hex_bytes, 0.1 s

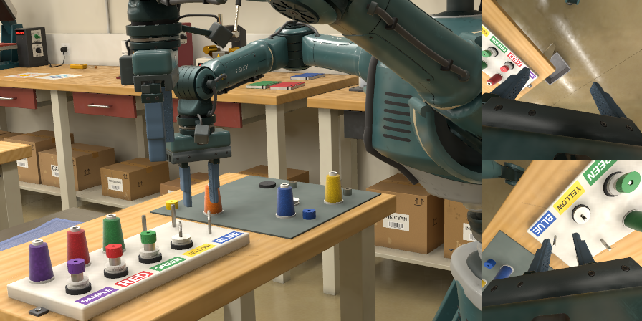R -91 382 1397, -1 100 -1, -93 -1 -38, 39. L -111 199 1013, 0 100 0, 0 0 -100, 110. Base. Camera 479, -1 22 98, 100 5 0

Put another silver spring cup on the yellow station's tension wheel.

7856F58048057F0801ABB800800800800800800000800800800
